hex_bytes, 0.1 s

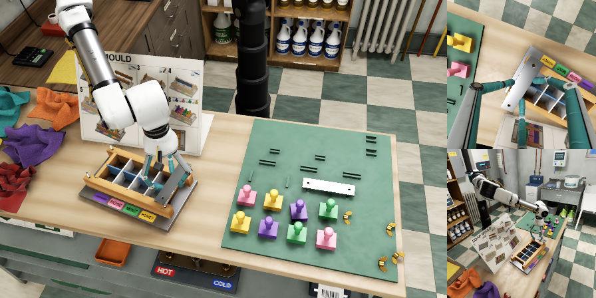R -191 812 577, 0 100 0, -91 0 42, 48, tips 0 -23 200, 29 18 199, -29 18 200. Base. Camera 914, -5 76 64, 100 6 0

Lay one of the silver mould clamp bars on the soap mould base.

800802804800800800CED800800800800800800800800800800800800
